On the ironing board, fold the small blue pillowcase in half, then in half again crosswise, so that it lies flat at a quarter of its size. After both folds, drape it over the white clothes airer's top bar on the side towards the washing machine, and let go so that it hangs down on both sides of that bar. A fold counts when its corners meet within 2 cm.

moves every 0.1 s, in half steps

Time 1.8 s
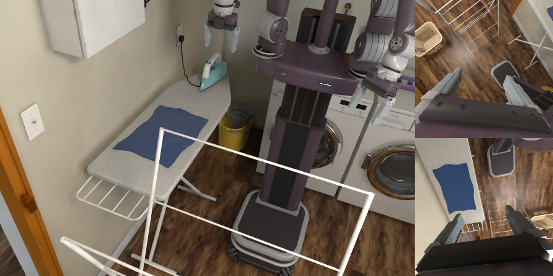C539 R521646560500600500592501461094e572555591 L633663483473595483462506592094e656557540

hold
R502502501 L502502501
R502508501e500510500 L502508501e500510500
R500518500e500520500 L500518500e499520502
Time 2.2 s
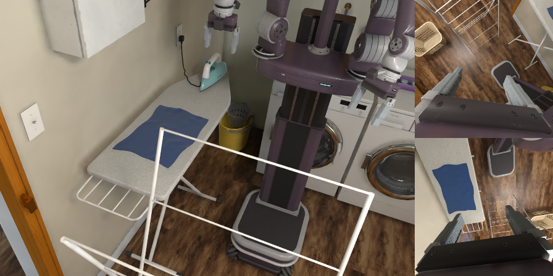C539 R521648560500600500592500461094e571555591 L633665483473595483462506592094e656558540

R500528500e502530501 L499528502e499530502
R500536500e502538501 L499536502e500536500
R502544501e500542500 L502544501e501544498
R501550503e496542499 L502550501e500546494
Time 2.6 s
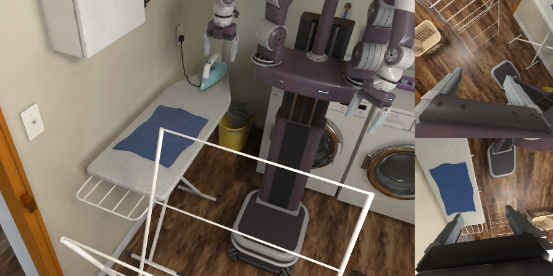C539 R521657560500600500592500461094e571563591 L633673483473595483462506592094e656566539

R499548502e496542499 L502548501e498544493
R500544500e498542499 L500546500e500544496
R500540500e500542500 L500542500e500542500
R502542501e500542500 L501540503e500542500
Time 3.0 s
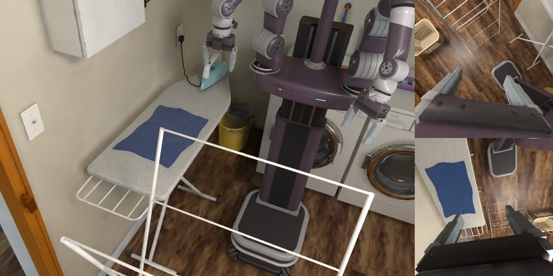C539 R520667560500600500592500461094e571572590 L633684483473595483462506592094e656575538

R502538501e502542501 L501538503e501542503
R502538501e502542501 L502540501e499542502
R501542503e500542500 L500542500e501542498
R501542503e500542500 L500540500e500542500
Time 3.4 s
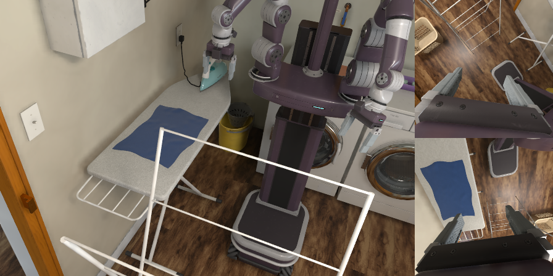C539 R521676560500600500592500461094e571581590 L633693483473595483462506592094e656585538

R500540500e500542500 L500540500e500542500
R500538500e500542500 L502540501e499542502
R500540500e500542500 L501542503e500542500
R502542501e500542500 L501542503e500542500
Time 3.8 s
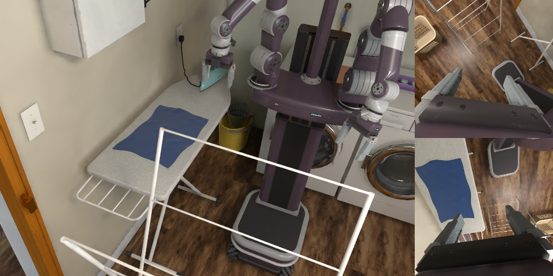C539 R521685560500600500592500461094e571590590 L633702483473595483462506592094e656594538

R502540501e502542501 L502538501e499542502
R502538501e502542501 L500538500e501542503
R499542502e500542500 L500542500e500542500
R499540502e500542500 L502540501e500542500
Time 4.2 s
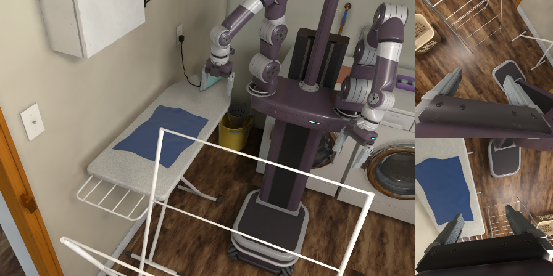C539 R521694560500600500592500461094e571600590 L633711483473595483462506592094e656603539

R500540500e502542501 L502540501e500542500
R502540501e502542501 L500540500e500542500
R502542501e500542500 L500542500e500542500
R500540500e500542500 L501542503e500542500
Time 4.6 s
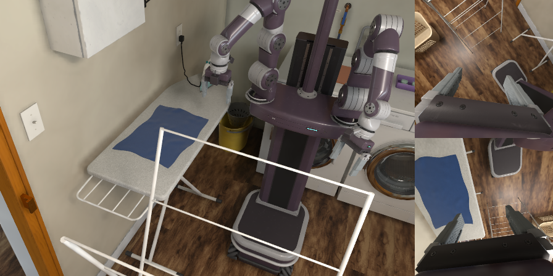C539 R521703560500600500592500461094e571609591 L633720483473595483462506592094e656612539

R500536500e502542501 L501536503e500540504
R502528501e507542505 L500528500e502538511
R501518503e505528504 L500518500e501528509
R501508503e502512501
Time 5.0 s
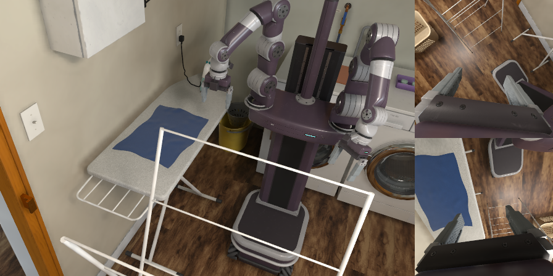C539 R521709560500600500592501461094e572617591 L633725483473595483462506592094e656620540

hold
hold
R488508504500506500500 L478502507500504500500
R474514512501514503496 L452504514501508503496
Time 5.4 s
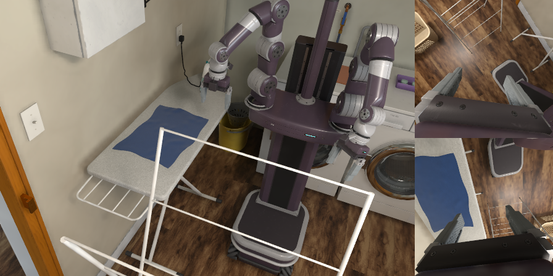C539 R519710561499600500591501458094e571617591 L630726484473595483464506593094e656620540

R459522519500522504500 L424504525503512503500
R448528523500528504493 L404504532503514503497
R443532526502532505500 L395506535502516505500
R441532527502532507490 L391506538504518506500
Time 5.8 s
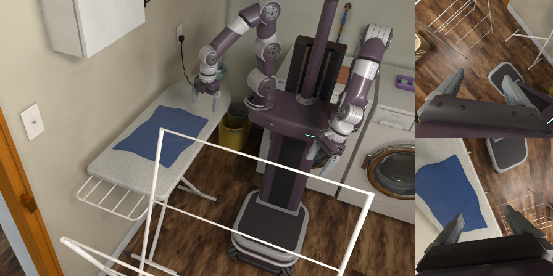C539 R509715565497600501582503442094e562618587 L613727489470595487472504596087e651621539

R441530525502532507500 L392506542504518506500
R443530526502532507500 L395508546503518508495
R443530527502532507497 L396510548505518508500
R443530527501532509494 L395510550505518508497
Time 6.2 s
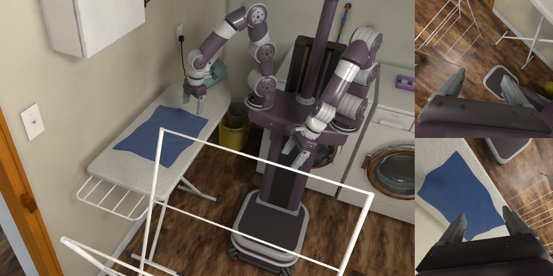C539 R495723571493600503563507423078e551620584 L587730499465594495486500599079e641623536

R443530527499532508500 L397510553503518508500
R443530527499532508500 L400512554503518508497
R445528526500532506500 L401514557503516508500
R445528526499532508495 L403516559503516510497
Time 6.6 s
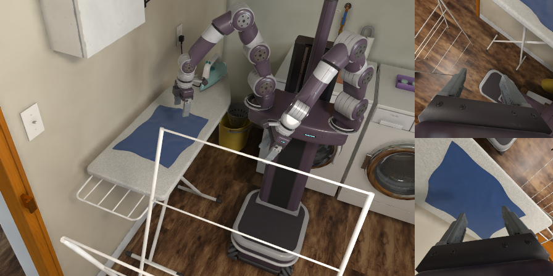C539 R482729576490599505543508410073e539625584 L566733511462592501498498600073e629627535

R445528526499532508500 L405518560503518510500
R445528526499530508497 L408518561503518510497
R445528526499530508500 L409518564503516510500
R445528526499530508497 L408520568503516510500
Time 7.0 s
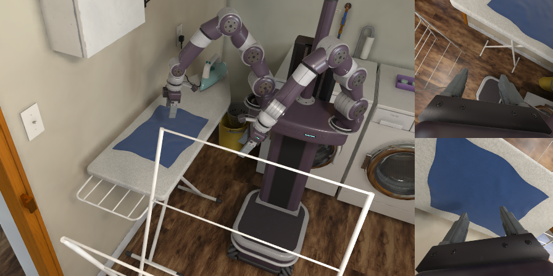C539 R470736581486599506521509403067e529630585 L545738524457590507511497599070e616634536

R448526525499530508500 L412520567501516509500
R448526525499530508500 L414522570501516509495
R448526525496530509500 L415522571503516510500
R448526525496530509495 L417524571503516510497
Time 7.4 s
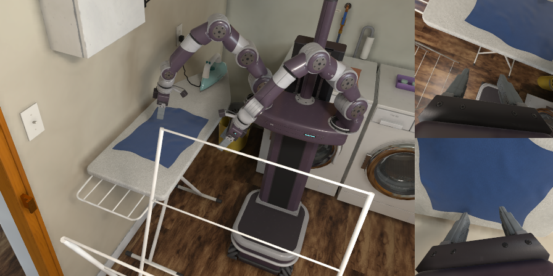C539 R458742587483598508498507400062e519637586 L527744538454588513523497597062e604642541

R448526525497530507500 L419526574503514510500
R448526523497528507500 L420528576501514509500
R450526524496528509500 L422528577501514509500
R450524524496528509495 L424528576500514511495
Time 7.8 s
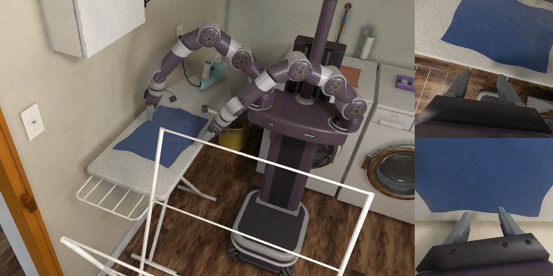C539 R448748591480598509479505402062e511645588 L511750552452586518532498595062e592654547

R453524523497528507500 L426528577502514511500
R456522520497524507500 L432526573503514510500
R466516517497520507500 L448522557502510507500
R476510512498514506500 L464514540500506506500
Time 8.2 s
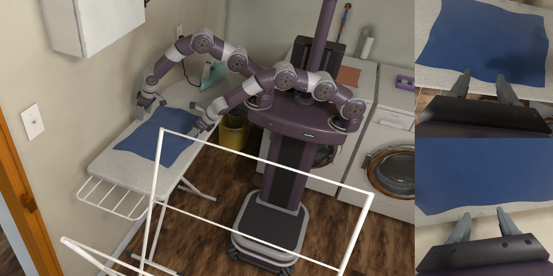C539 R437753596477597511460501408057e505653590 L496756568449583523541499591057e584668553

R489502507 L481506523
R499498502499502502500
L502498501501502503500
hold
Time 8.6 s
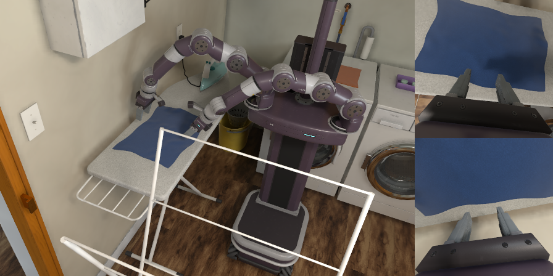C539 R436754596477597510458500409057e504654591 L494757570448582524542500591057e583671555

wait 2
R502498501
L504496500
R504496500 L506496500
hold
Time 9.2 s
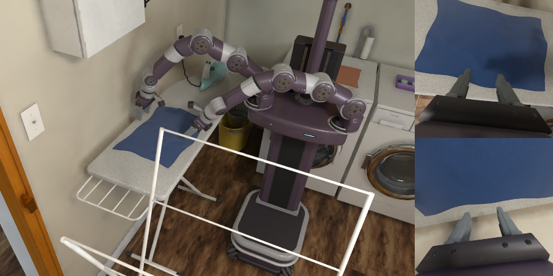C539 R436754596477597510458500409057e504654591 L494757569448582524542500591057e583671554

hold
hold
R498518499 L492512503499500497500
R494538498500502500500 L483528504497500497500
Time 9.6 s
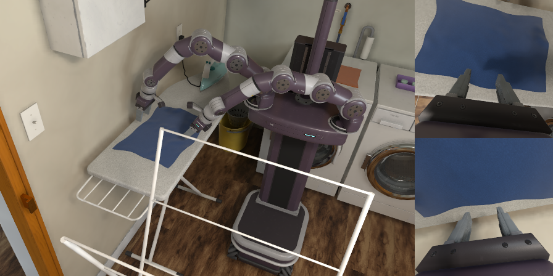C539 R436756596477597511458500409057e504655591 L493759570449583524542500591057e582673555

R494544500 L483534506497500497500
R496538500 L487530506499500497500
R500530500 L494526504
R503524499 L497522501
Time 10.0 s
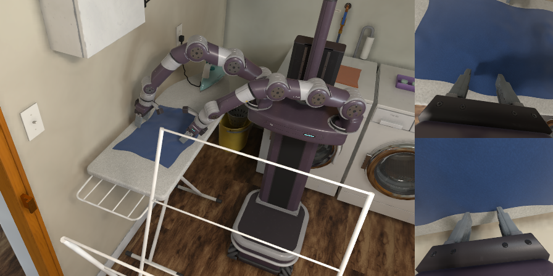C539 R435765596477597511457500410057e500662590 L490766571451584523542500591057e580682556

R502522501 L499520502
R502522501 L501520503
R502512501 L501512503
R502506501500500500497
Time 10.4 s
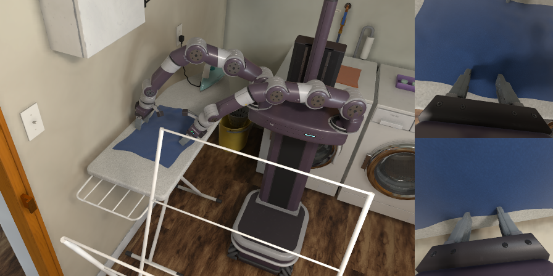C539 R434767596477597511458500409057e499664590 L489769571450584523542500591057e579687556

R502506501500500500496 L503502499500500500497
hold
hold
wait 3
R502506501502500501503 L502504501500500500503
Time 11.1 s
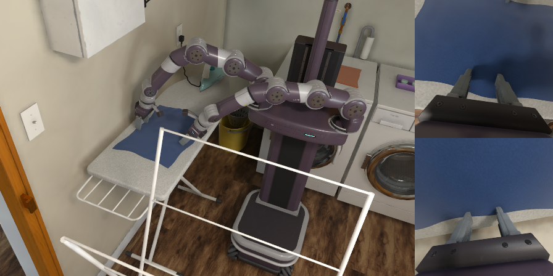C539 R434767596477597511458500409054e499665590 L489769571450584523542500591054e579687556

hold
hold
L502504501499500497497
hold
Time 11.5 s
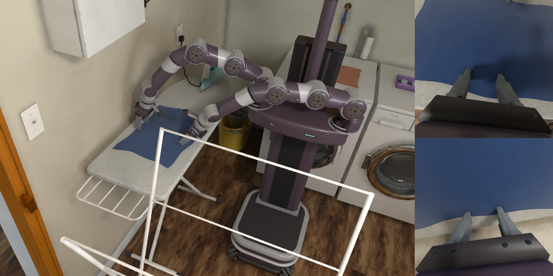C539 R434767596476596511458500409056e499665590 L489769571451584523542500591054e579687556

L503504499500500500500
R502506501501500498500
hold
hold
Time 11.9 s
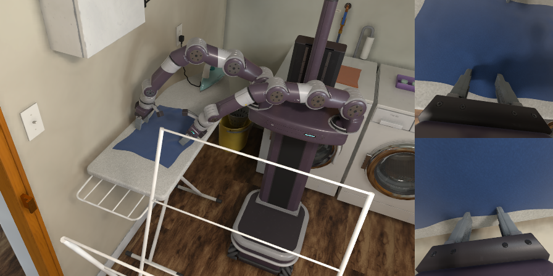C539 R434767596477597511458500409056e499665590 L489769571450584523542500591054e579687556

L503506499500500500503
R502506501500500500500
hold
hold
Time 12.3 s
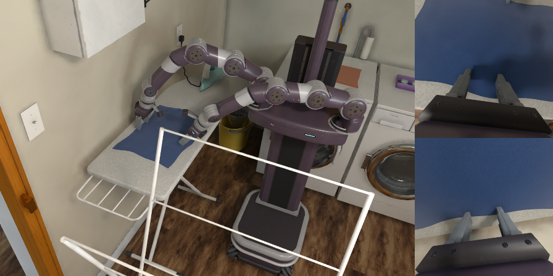C539 R434767596476597511458500409056e499665590 L489769571450583523542500591057e579687556

hold
hold
R502506501500500500490 L502506501499500497490
R502508501500498500490 L502506501499498497490
R502508501500500500490 L503506499500500500490
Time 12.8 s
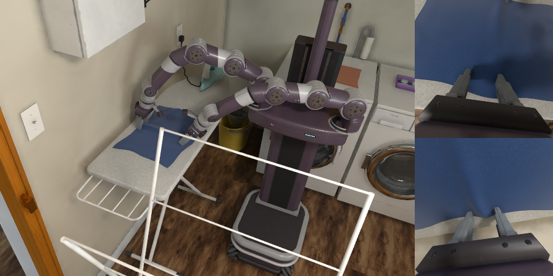C539 R434767596476597511458500409044e499665590 L489769571450584523542500591057e579687556

R502508501500502500490
R503508499500500500490
R503508499500498500490 L504508500501498498490
R503508499500500500490 L504508500501500498490
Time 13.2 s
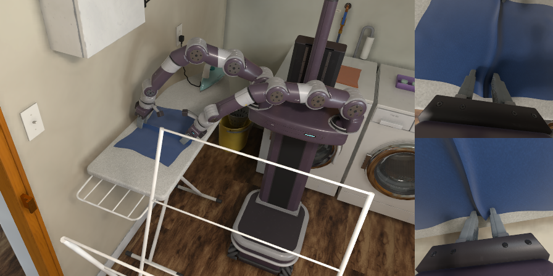C539 R434767596476596511458500409026e499665590 L489769571450583523542500591037e579687556

R504508501500502500490 L504506501499502497490
R502508501500500500490 L504506501499500497490
R503508499501498498490 L504506500500498500490
R503508499498500499491 L504506500500500500490
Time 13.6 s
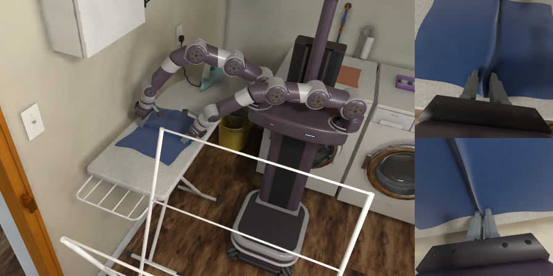C539 R434767596476597511458500409009e499665590 L489769571450583523542500591018e579687556

R504508501498502499495 L504506500501502498490
L504506500501502498491
L504506500501502498491
L504508500499500497495
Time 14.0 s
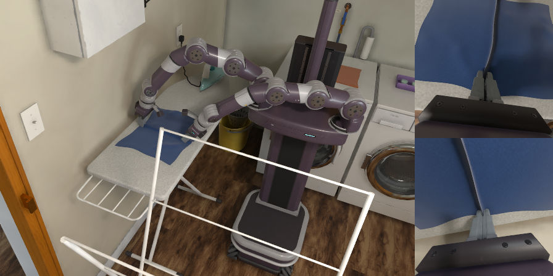C539 R434767596476597510458499409003e499665591 L489769571451584524543500590003e579687556

hold
L504508500500500500500
hold
hold
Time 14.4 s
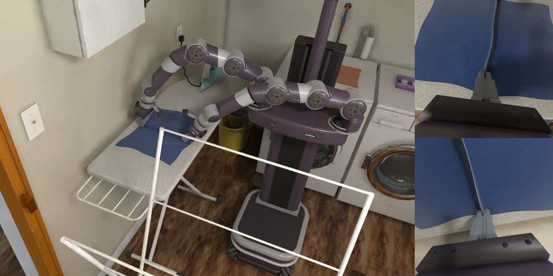C539 R434767596476597510458499409003e499665591 L489769571450583524543500590003e579687556

R503486499 L504486500499500497490
R503460497 L503462497
R501430496 L501432496
R503412497 L508416497
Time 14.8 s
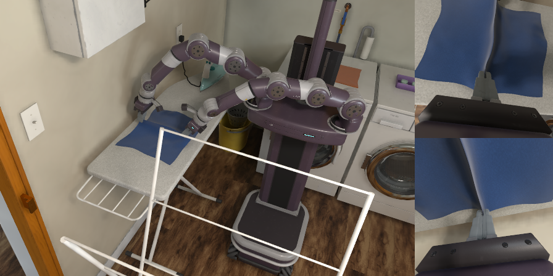C539 R434758595476597510458500409003e501659590 L489759571451584523543500590003e580681556

R505406498 L507410498
R504408500500502500500 L503410497497502501500
R505410504500506500500 L502412494493506502500
R508410507497510501500 L501412492490508503500
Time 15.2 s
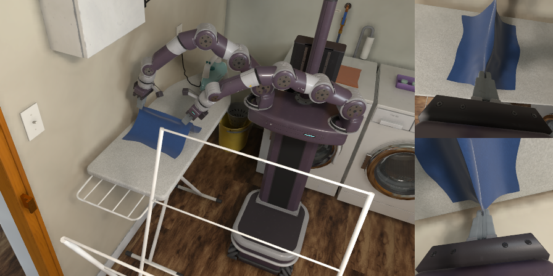C539 R435741595476597511456499410003e508649590 L489743570450584522545502590003e583669555

R511408511495512502500 L501412487487512506500
R514408514495514502500 L501410485483514506500
R517416517495518502500 L499418485480516507500
R517426522494522504500 L494428487477518510500
